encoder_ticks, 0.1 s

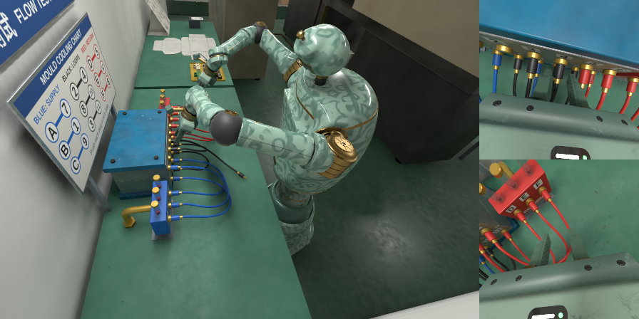R joints 127 60 -117 119 -132 89 -128, 522 -308 206, 45 -14 -88, -29 -96 0, 34. L joints 112 -1 -112 77 -125 83 -112, 588 -33 146, 46 7 -88, 16 -99 1, 31. Torso joints 294. Base. Camera 394 666 790, -8 -67 -74, -100 2 9
3499,2728,718,3402,544,3056,587,34,3320,2037,776,2928,621,2996,778,31,294,0,0,2048

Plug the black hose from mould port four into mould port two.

3498,2728,718,3402,544,3055,587,34,3358,2034,780,2973,627,3053,842,31,294,0,0,2048
